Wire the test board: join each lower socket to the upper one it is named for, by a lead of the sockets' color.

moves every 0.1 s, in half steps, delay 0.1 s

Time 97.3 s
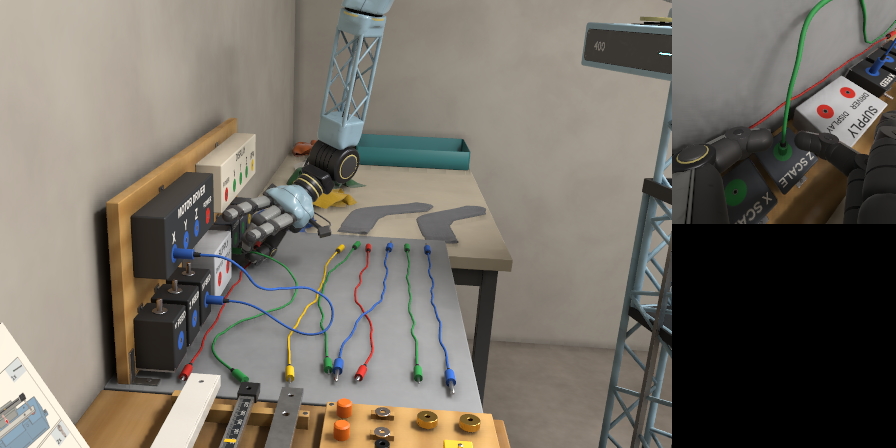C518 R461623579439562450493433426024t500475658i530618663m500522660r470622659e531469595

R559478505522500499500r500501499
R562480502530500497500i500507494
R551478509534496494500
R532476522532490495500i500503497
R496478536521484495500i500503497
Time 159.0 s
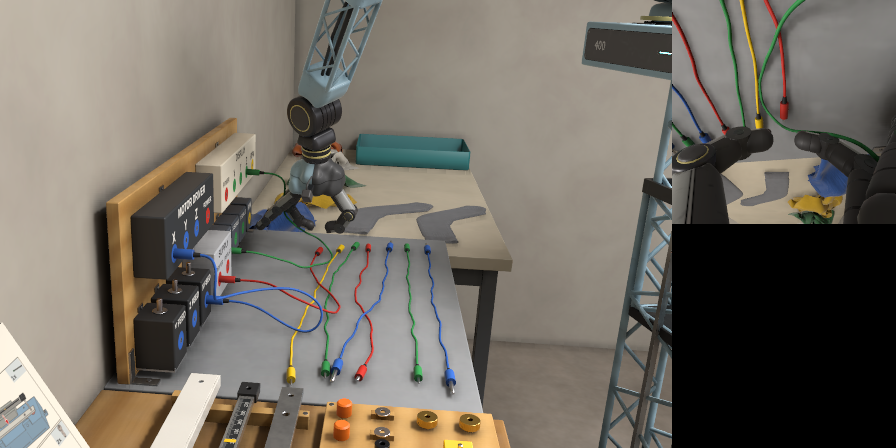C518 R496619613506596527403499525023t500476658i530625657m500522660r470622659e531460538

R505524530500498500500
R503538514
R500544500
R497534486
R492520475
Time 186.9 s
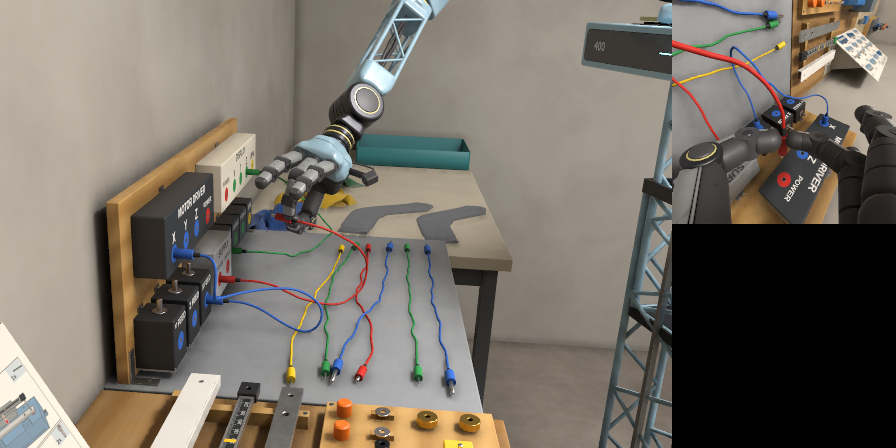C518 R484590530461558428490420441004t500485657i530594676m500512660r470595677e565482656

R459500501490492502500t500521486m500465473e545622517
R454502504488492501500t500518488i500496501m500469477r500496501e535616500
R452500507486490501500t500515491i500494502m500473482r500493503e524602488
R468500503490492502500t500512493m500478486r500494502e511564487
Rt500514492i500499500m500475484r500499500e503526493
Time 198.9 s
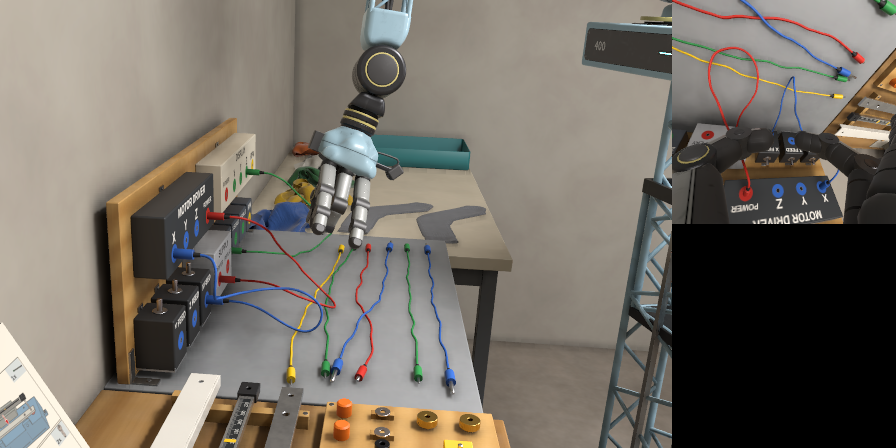C518 R497592524469592476525483405023t500476658i530624657m500522660r470625657e542419569

R509516467506462499500
R505514468504464499500
R505516466502464500500
R503516467504462499500
R503518469504462501500
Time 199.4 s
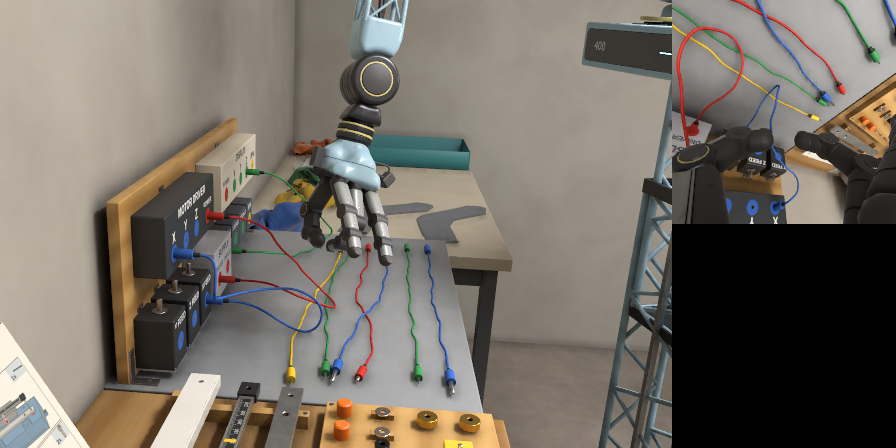C518 R499597515478593471556487418023t500476658i530624657m500522660r470625657e539424568

R503516467502462502500
R505518468502464502500
R503520469504464501500
R507524466504462501500
R510528463505462503500
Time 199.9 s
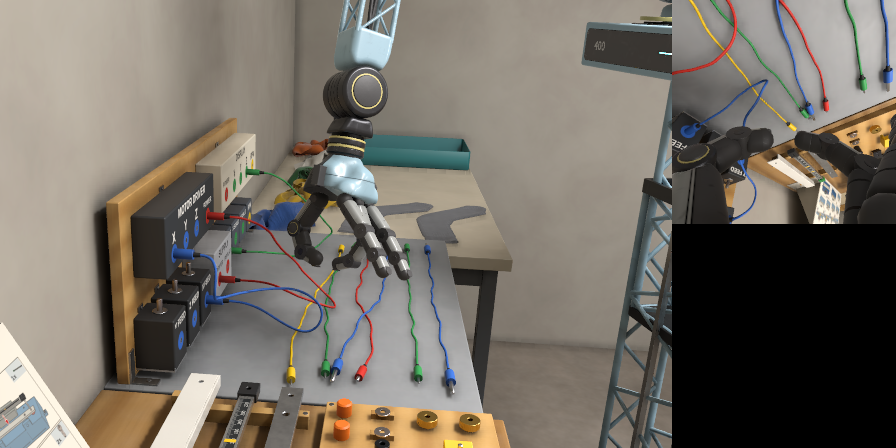C518 R500602506488594469581491442023t500476658i530624657m500522660r470625657e536431567

R511530465505464503500
R516538462505464503500
R519546459505464505500
R523554458506466507500
R522552462506470507500
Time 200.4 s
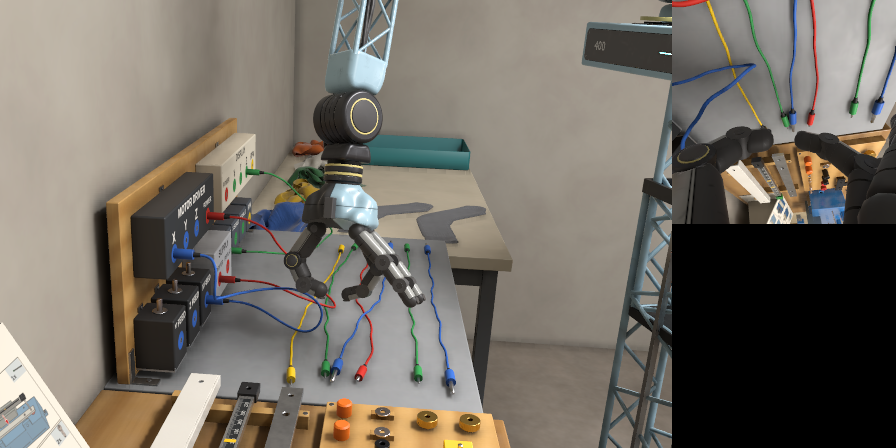C518 R504611496496596471596496473023t500476658i530624657m500522660r470625657e533441560

R515534476503482503500
R506512492500494502500
hold
hold
R503522495499504496500
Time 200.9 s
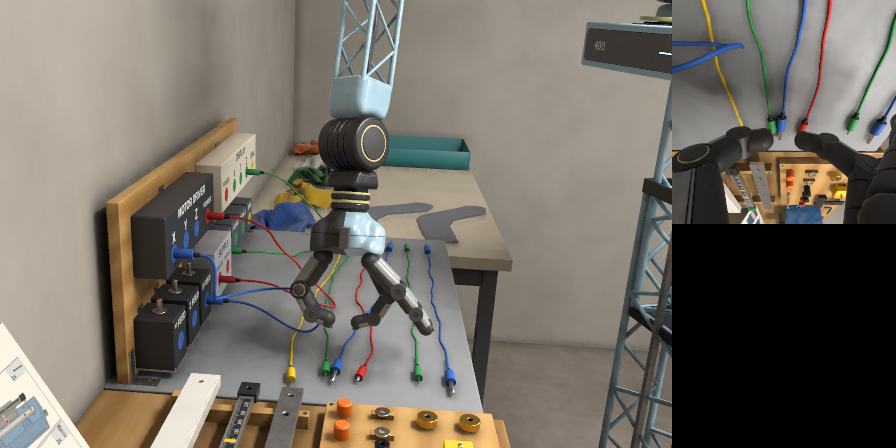C518 R507619491497596472599499488023t500476658i530624657m500522660r470625657e532447552

R506546492500506490500
R506556492500506490500
R505548493499504494500
R503532487
R500518482
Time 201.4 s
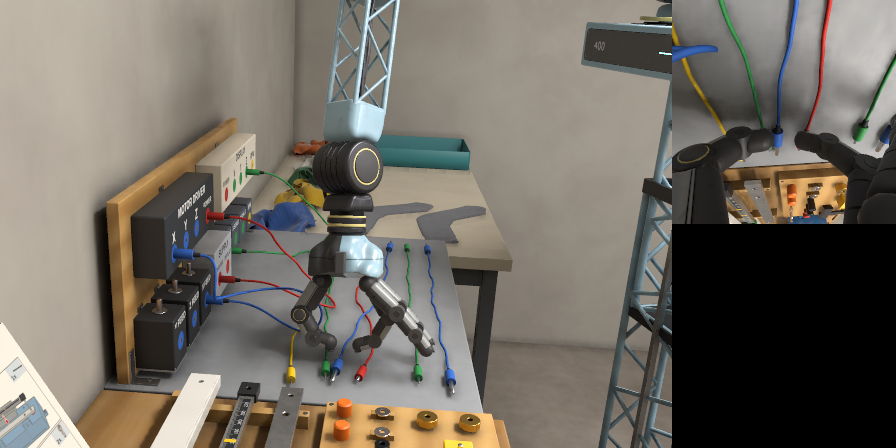C518 R509629489502596472599493484023t500476658i530624657m500522660r470625657e529458554

R501506477
R507502478
R511502487
R512506497
R507512505
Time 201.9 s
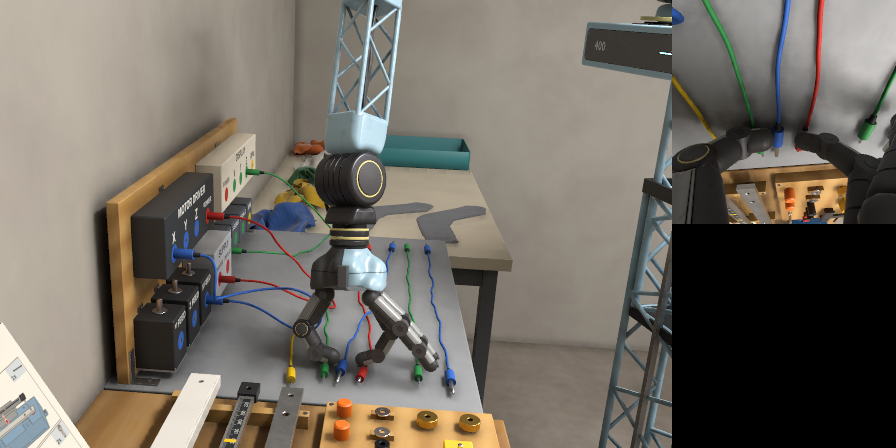C518 R510631485502596472598493484023t500476658i530624657m500522660r470625657e529460549

R501518506m500501501
R499516504
Rm500502502
Rt500498502m500502503
hold
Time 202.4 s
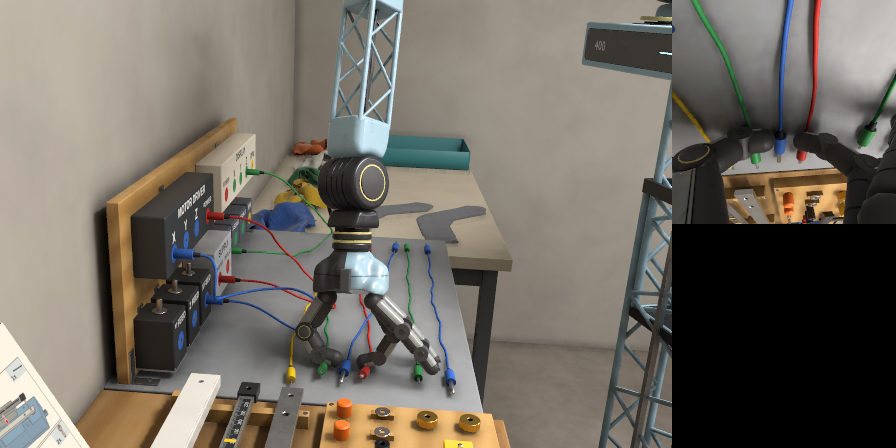C518 R510633486502596472598494484020t500477657i530624657m500521659r470625657e529461549

Rt500497502m500503503
hold
Rt500497502m500504503
hold
Rt500499502m500503503
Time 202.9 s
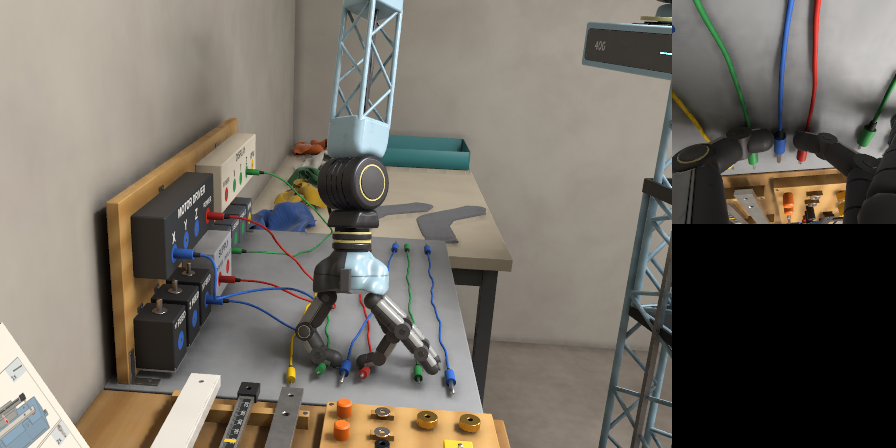C518 R510633486502596472598493484021t500476658i530624657m500520659r470625657e529461549

Rt500504501m500498502
R499508496t500505500m500496501
Rt500505500m500496501
Rt500504500m500496500
Rm500496501
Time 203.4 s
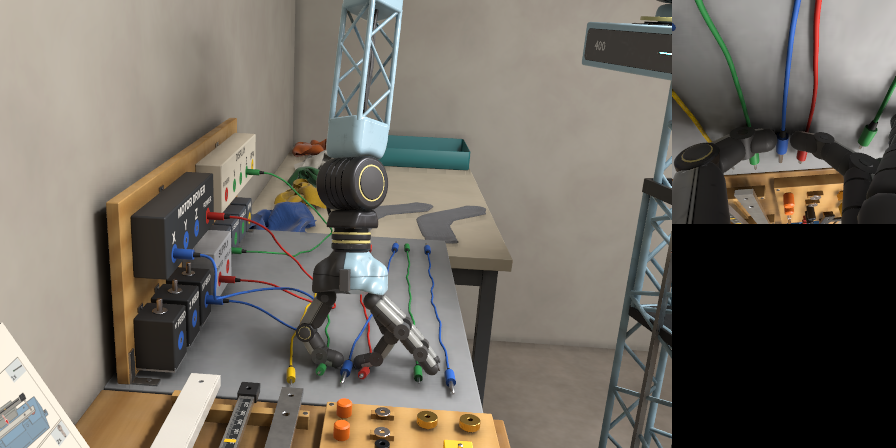C518 R510633485502596472598493484013t500480657i530624657m500516659r470625657e529462549

Rt500498501m500501501
Rt500508496i500497503m500486493r500496504
Rt500517490i500493506m500473482r500493506
Rt500523485i500493506m500466474r500493506
Ri500492506r500492506
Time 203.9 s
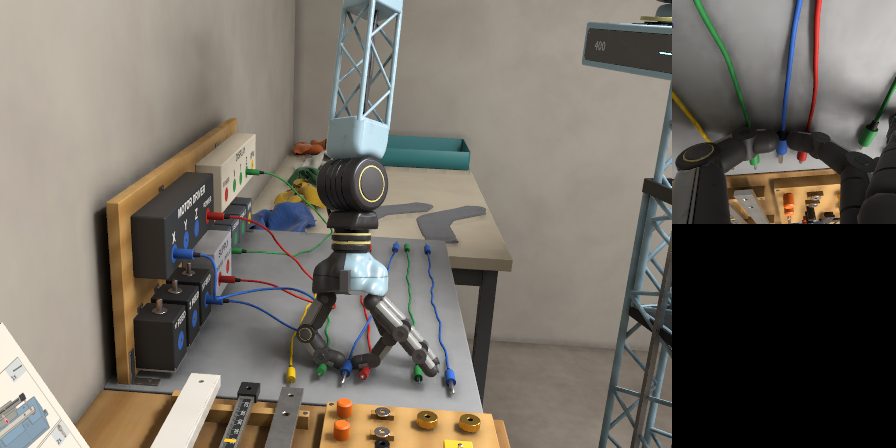C518 R510633485502596472598493484008t500482657i530622659m500513659r470622659e529462549

Rt500523485i500492506m500466474r500492506
Ri500492506r500492506
Rt500523485i500492506m500465473r500492505
Rr500492505
Ri500492506r500492505
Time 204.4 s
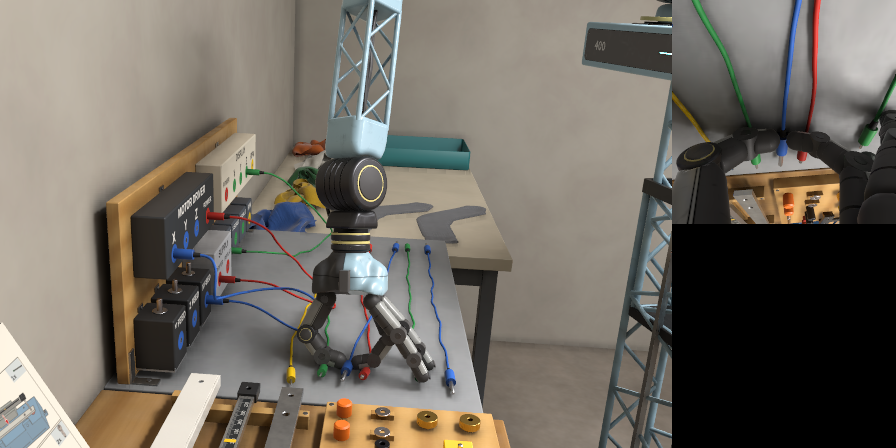C518 R510633485503596472598493484007t500483657i530616664m500513659r470610668e529462550

R500496502t500524484r500492505
R501480504r500492504
R499466506i500492505m500464472r500495502
R502458508i500493504m500464471r500497501
R501466506i500494504r500496501
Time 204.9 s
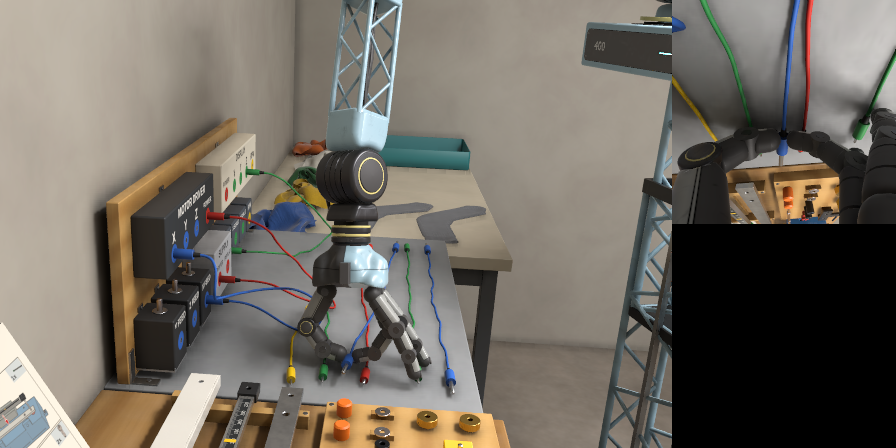C518 R510629486502596472598493484006t500484658i530609669m500513660r470598675e529458550

R500482502i500493504
hold
Ri500498501
Ri500499500
R501486494500506498500
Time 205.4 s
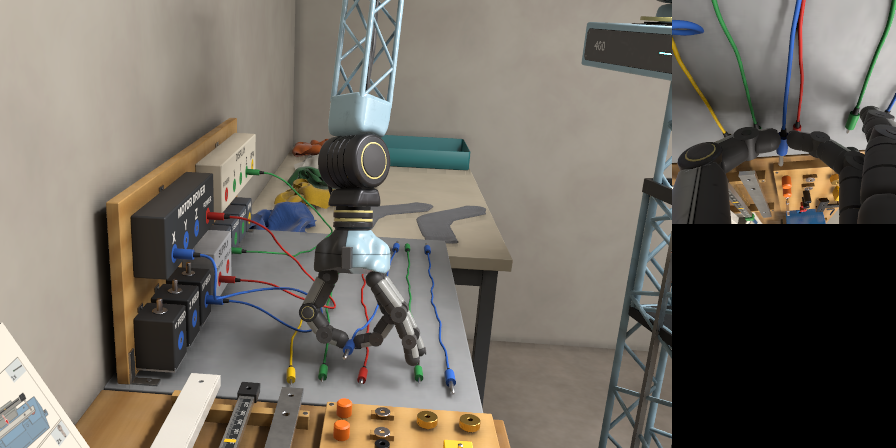C518 R511625486502596472598493484006t500484658i530600674m500513660r470594676e530454551

R504460481499516496500i500498501
R508438461498524492500i500497501e516448478
R512434444497530488500e518450469
R511448430495534485500e515468466
R512470417495534485500i500498501e508494463
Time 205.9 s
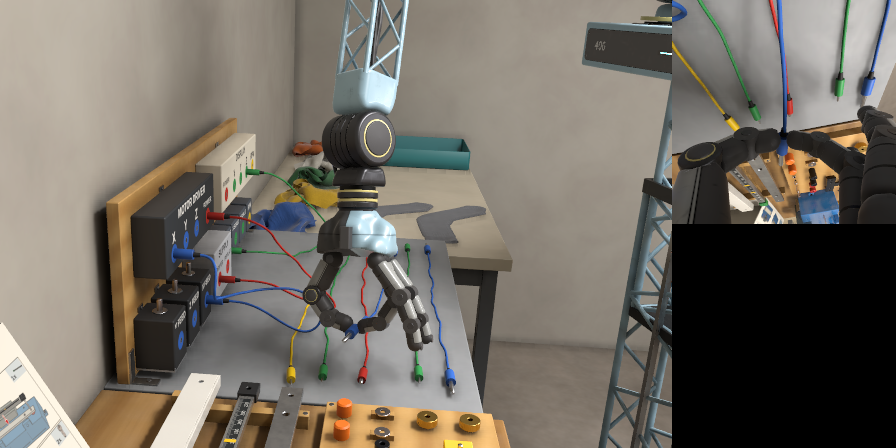C518 R512614479502595470594488468006t500484658i530597675m500513660r470594676e533445547

R508490424493532485500e501514475
R497500443493532485500e494524491
R485506469493534485500e490530508
R475508489493534487500e488528521
R468510503493536487500e487528534
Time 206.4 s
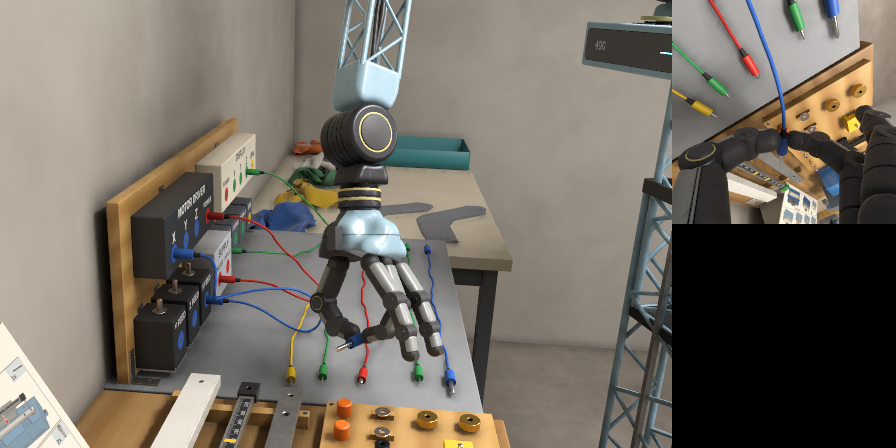C518 R512610462505593464577474442006t500484658i530595676m500513660r470594676e533447542

R462510515492536490500e486526540
R458512524492534490500
R455510529492534490500
R456512531492536490500
R454512533492536492500
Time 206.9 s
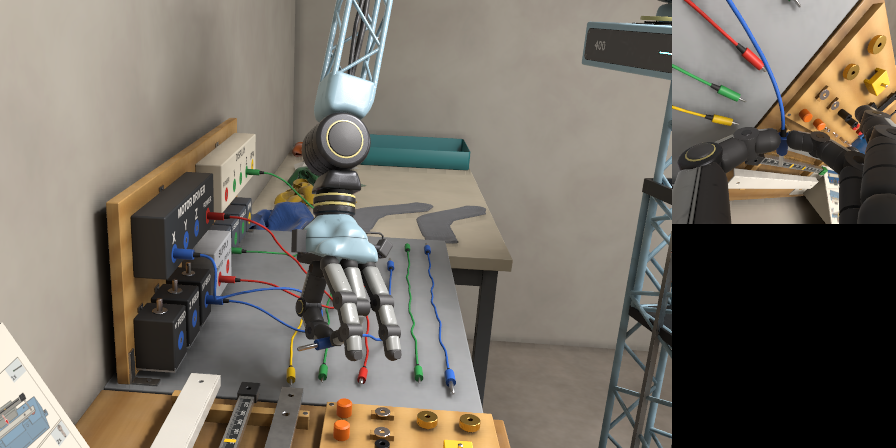C518 R502613466502590457551462423006t500484658i530595676m500513660r470594676e530454552

R451514536492536494500
R450514534490536494500
R448512532488536494500
R445514531488534494500
R441518528487534495500
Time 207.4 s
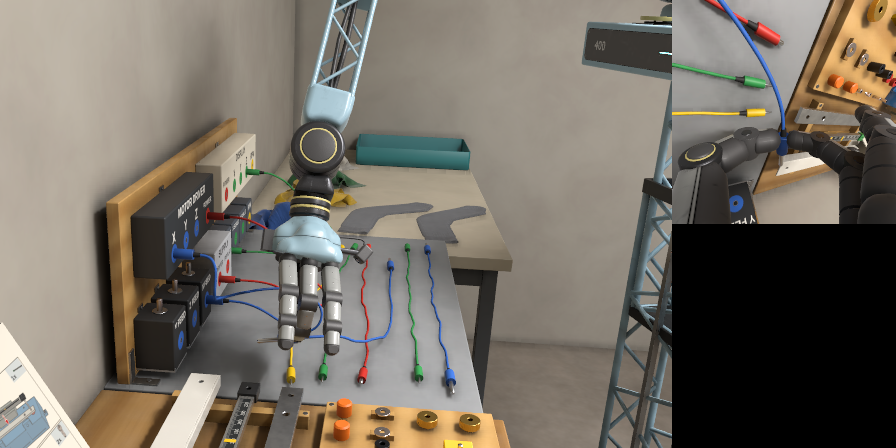C518 R489617474492587450520453414006t500484658i530595676m500513660r470594676e528462565

R437522520487532497500
R434522517487528499500
R437520510488524503500
R452516507490518502500
R478508501
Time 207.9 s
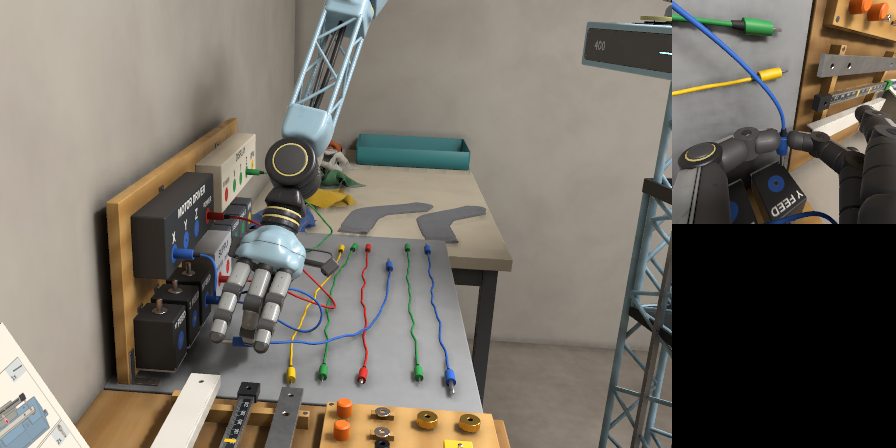C518 R472622479480581445496443418006t500484658i530595676m500513660r470594676e527476577

hold
hold
hold
hold
R484500502500500502500
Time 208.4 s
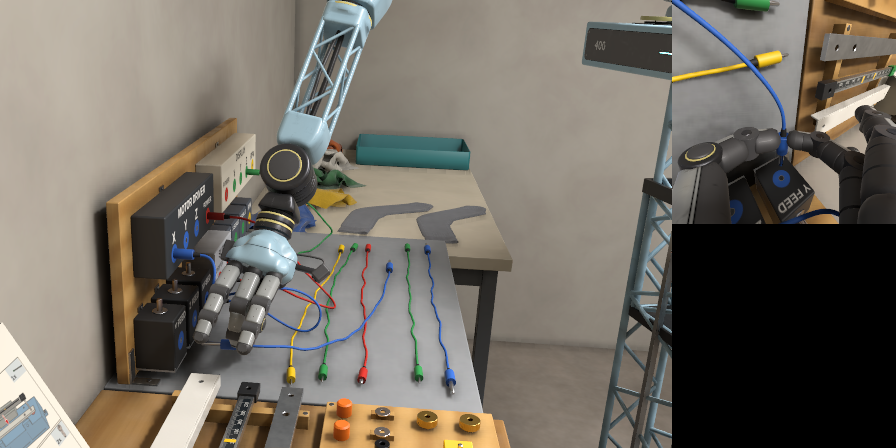C518 R469623479478580444493441419006t500484658i530595676m500513660r470594676e527479579

R469500501
R467500501
R471498500500500502500
R480498501
R484500502
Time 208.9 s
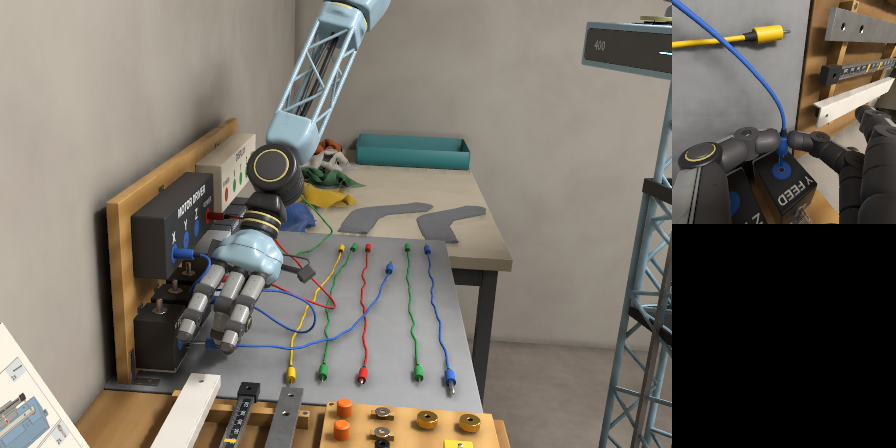C518 R463623479477580444494441419006t500484658i530595676m500513660r470594676e527481577

R488500501
R490500500
R492500502
hold
hold
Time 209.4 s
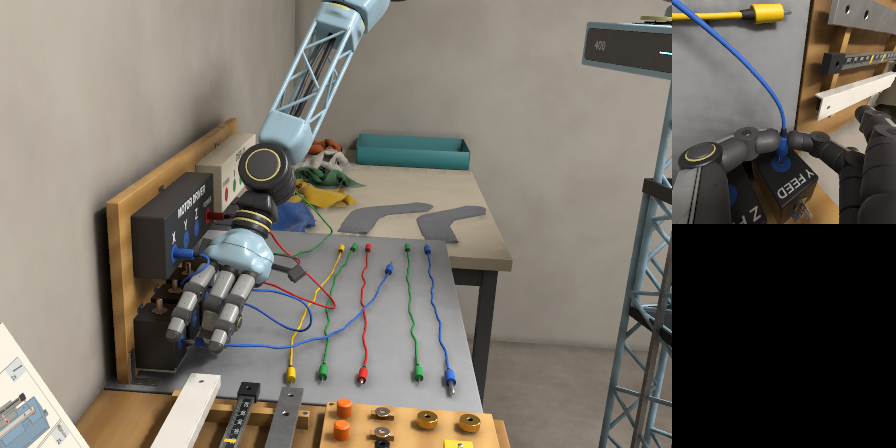C518 R460623480477580444494441419006t500484658i530595676m500513660r470594676e527482576

hold
R494500499
R488500501
R484500502
R478500503
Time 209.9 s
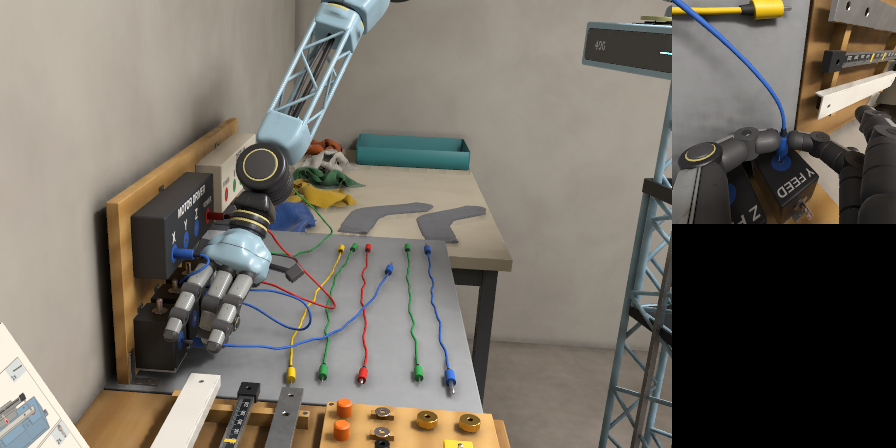C518 R459623480477580444494441419006t500484658i530595676m500513660r470594676e527482576

R474500504
R474500504
R474498502
R466500504
R462500506
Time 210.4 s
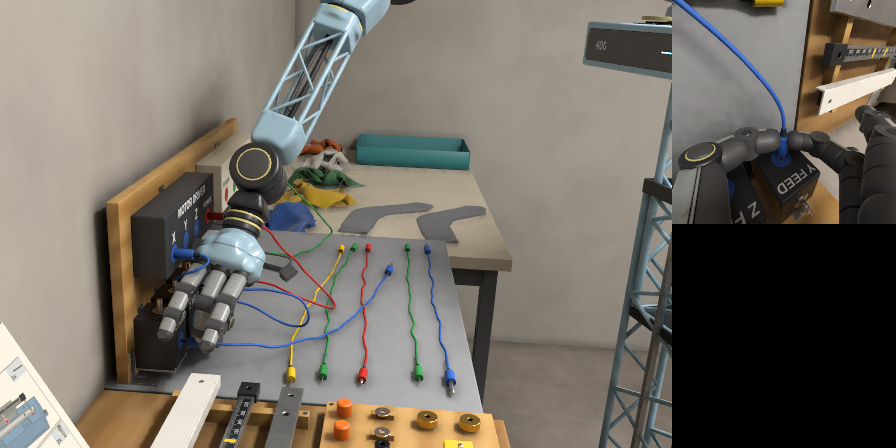C518 R457623480478580444494441419006t500484657i530595676m500513660r470594676e527483575

R459498507
hold
hold
hold
hold
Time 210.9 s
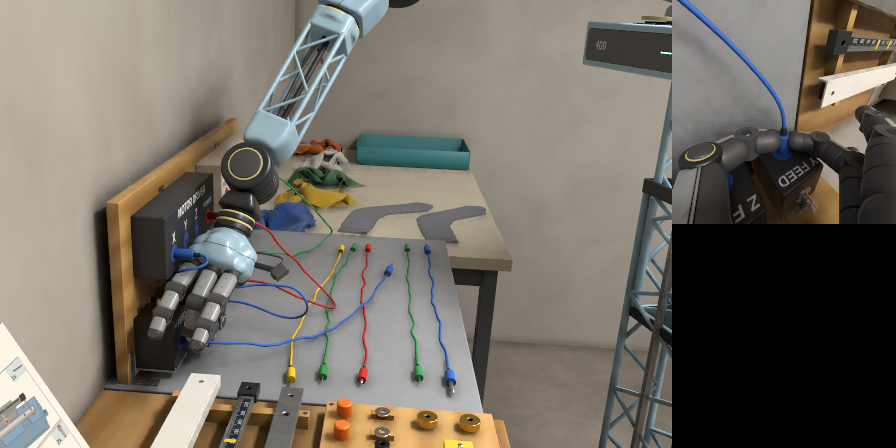C518 R453623480477580444494441419006t500484657i530595676m500513660r470594676e527484574

R492500500m500464472r500501500
R500500500500500500500t500517490i500507496m500473481r500508496
R502500500t500503497i500517491m500492494r500520489
Rt500493501i500521487m500507500r500523486
Rt500491501i500519487m500510500r500522485
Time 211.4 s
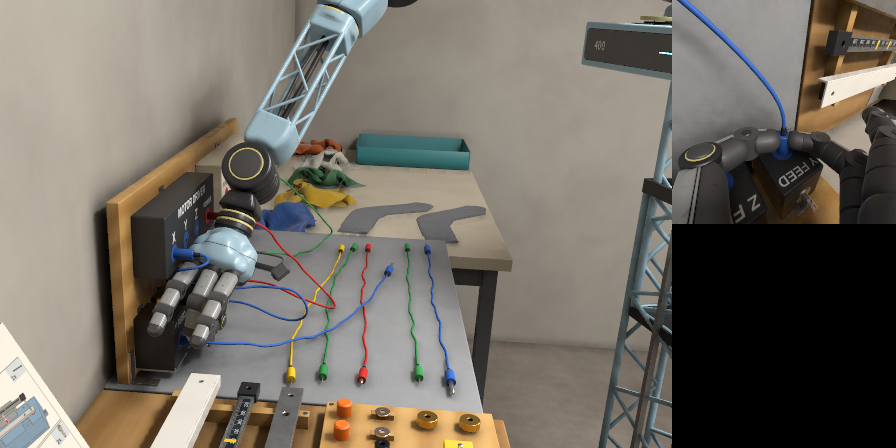C518 R454623480477580444494441419007t500483657i530606671m500513660r470607670e527484575

R502500502t500491501i500514489m500510500r500518486
R515492505t500495501i500510492m500506501r500513488
R532484507502500502500t500499500m500501500r500508492
R553478507511504504500
R568478503520508508500m500499500r500502498
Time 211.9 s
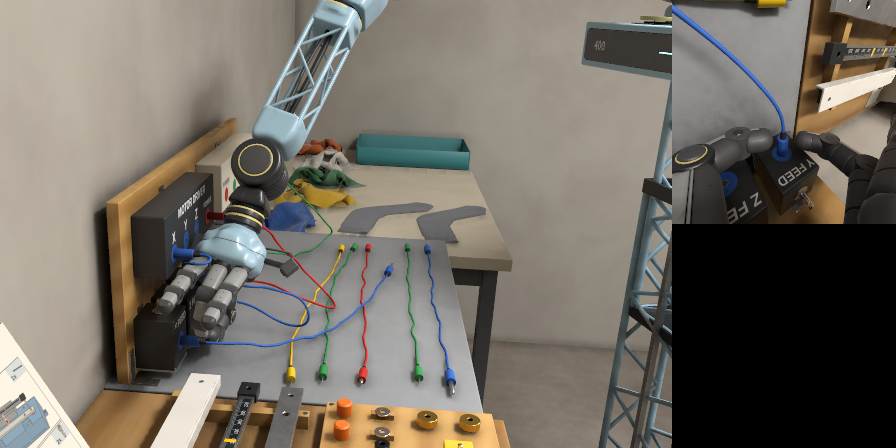C518 R458621481476580445494443418025t500475658i530625657m500523660r470629652e527481576

R578476501527508512500r500501500
R583476504532510513500r500500501e518380373
R587470513531512511500r500496504
R594466526530514506500r500495505
R595462532527516502500
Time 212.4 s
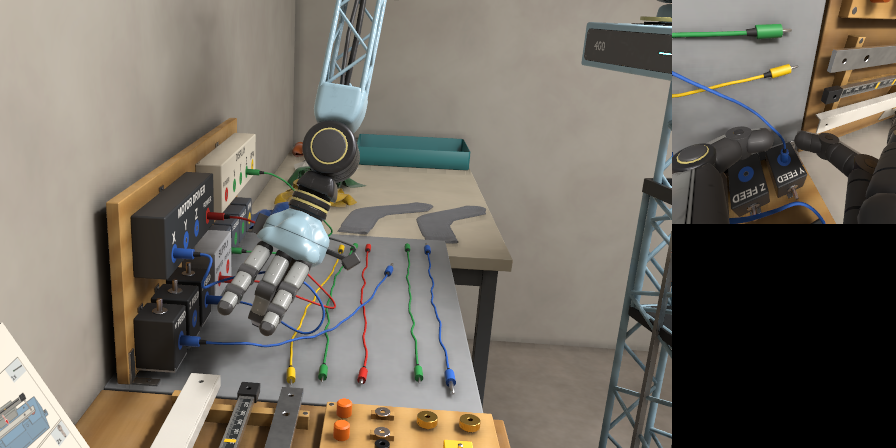C518 R479614484464587467491462408023t500476658i530625657m500522660r470628654e530453554

R594462534524520499500r500498502
R585466542521526495500e558422386
R575470551519532494500e558436401
R557478555515534495500
R543486554513536495500
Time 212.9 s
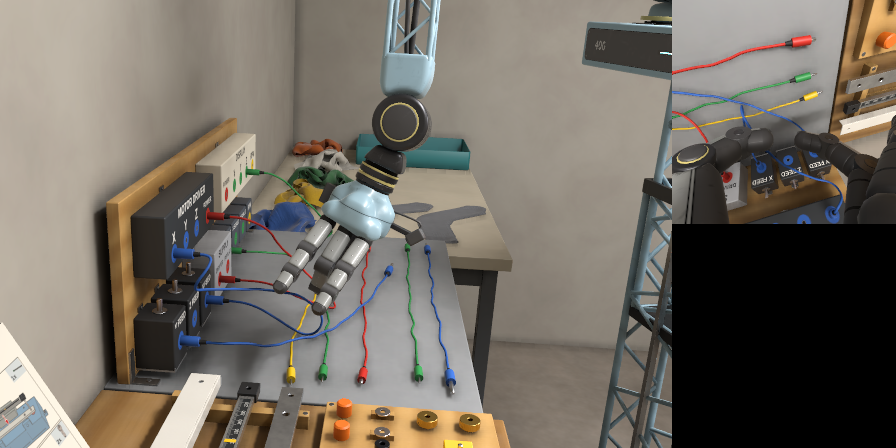C518 R501605496461592491470479407023t500476658i530625657m500522660r470625656e542431528

R529492555511538495500
R520496553507540496500
R516498552505540497500
R512500553505538497500e521498458
R509500551505538497500e520500461
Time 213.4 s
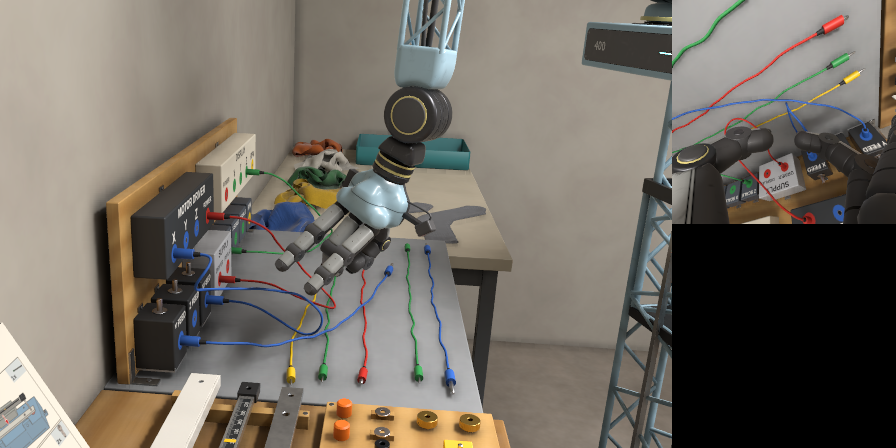C518 R507603510465593510439485422023t500476658i530625657m500522660r470625656e550426516

R508500552503538497500e521504458
R508500552503538497500e524506453
R508500554503538497500e520506461
R509502551503538497500e496506501
R510504553503538495500e473502545
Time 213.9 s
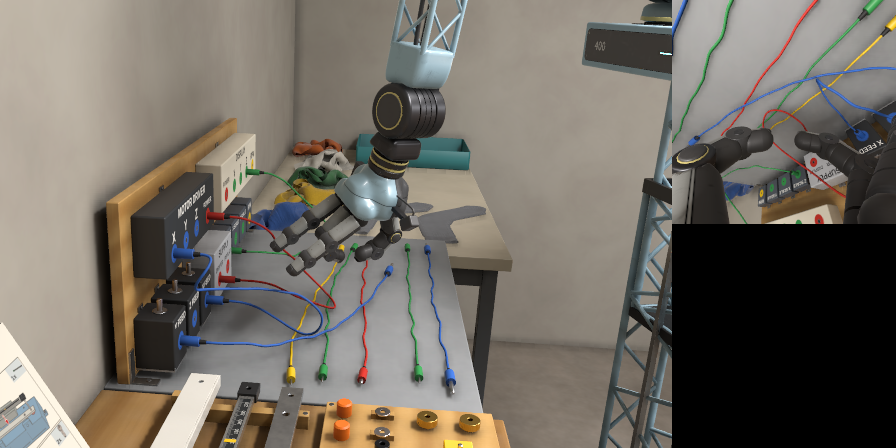C518 R509603524473593523415488448023t500476658i530625657m500522660r470625656e555426507

R511504557503538495500e465502563
R513506557501538496500
R516508554501538496500
R517510558501538496500
R520512559501538496500
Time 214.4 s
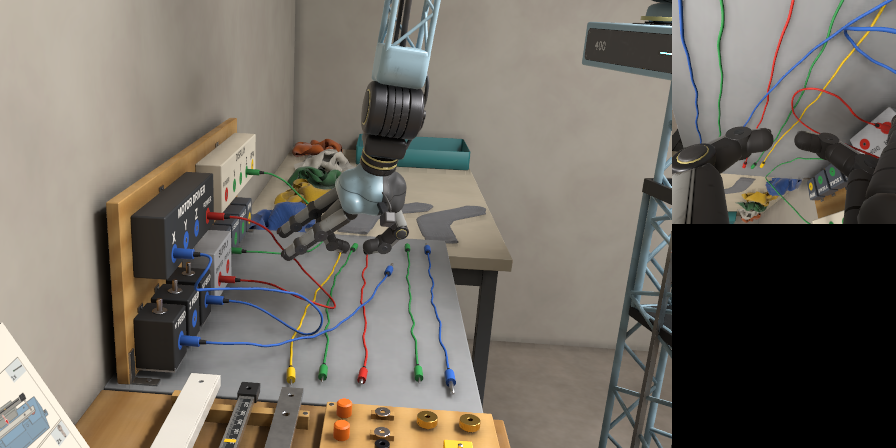C518 R513605539486594532402492480023t500476658i530625657m500522660r470625656e547427521

R524516560501538496500
R531524563501538494500e473520555
R535532566499536494500e474526555
R537534565499532494500e473530555
R536532558499528496500
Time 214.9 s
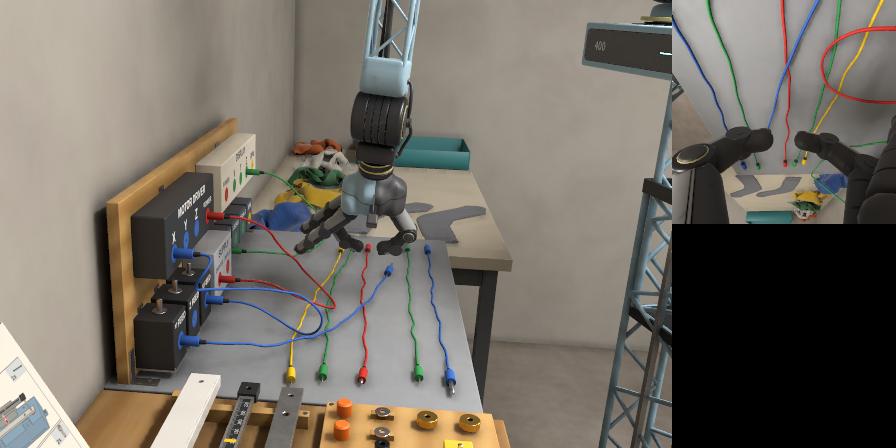C518 R521611556502594534401496515023t500476658i530625657m500522660r470625656e540432536

R522520534500518498500
R509508512
hold
R500498500500500500500
R500500502
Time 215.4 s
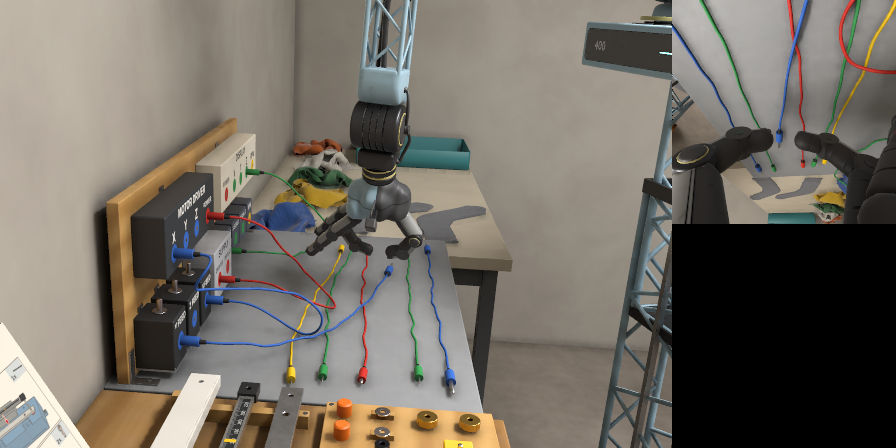C518 R525615562507594534403498525023t500476658i530625657m500522660r470625656e537436543

R504512520
R511526539
R516534552
R517536556
R517536556e490538492
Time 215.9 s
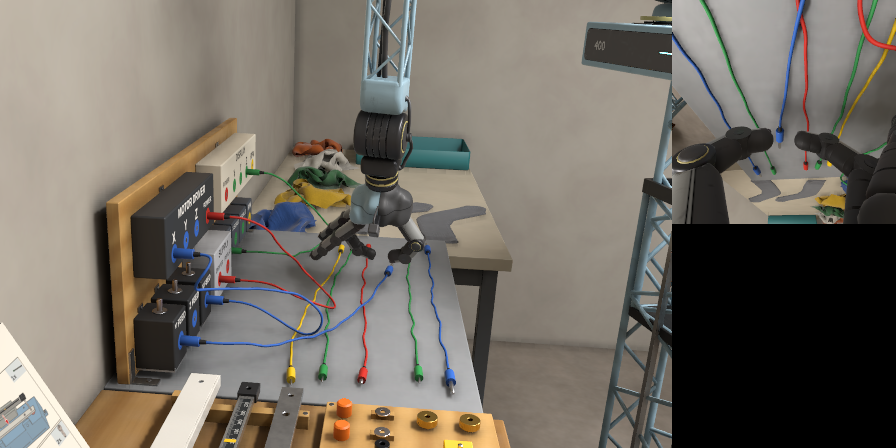C518 R527620571507594534403498525023t500476658i530625657m500522660r470625656e535440544

R516536554e491540488
R512536544e492540483
R509536533e492542483
R504534518e494538481
R503530505e496534482
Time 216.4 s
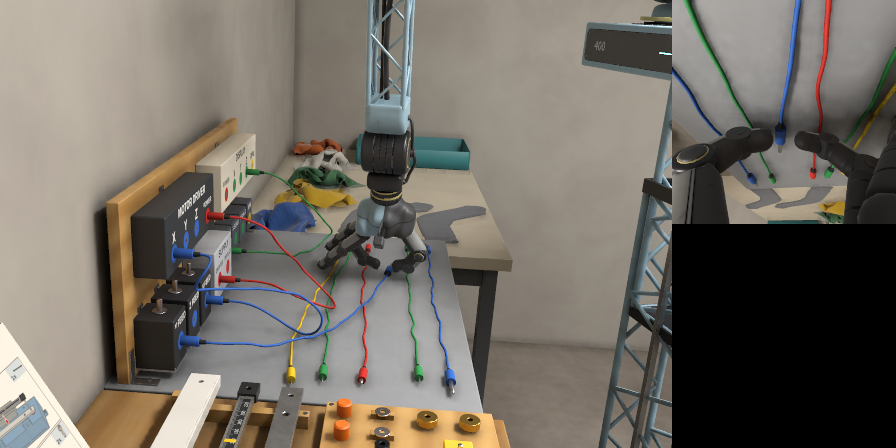C518 R530630582507594533403498525023t500476658i530625657m500522660r470625656e532450542

R500518500e499520486
Re500508492
Ri500497503e497504507
Ri500496503e497502513
Rt500499501e497502513
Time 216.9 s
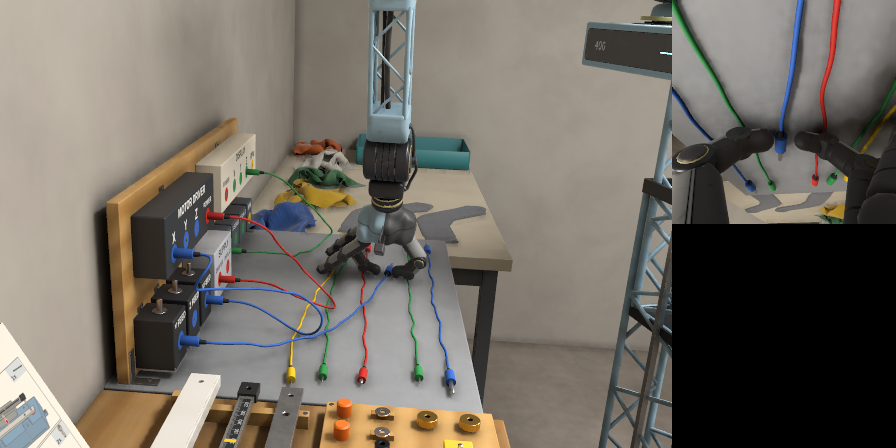C518 R530633583506594533403497525023t500476657i530627655m500522660r470625656e532454538

Ri500496503e497502513
Rt500499502i500496504e497502513
Rt500500501m500499500
R500506500t500504501i500498503m500496500
R500508502m500495500
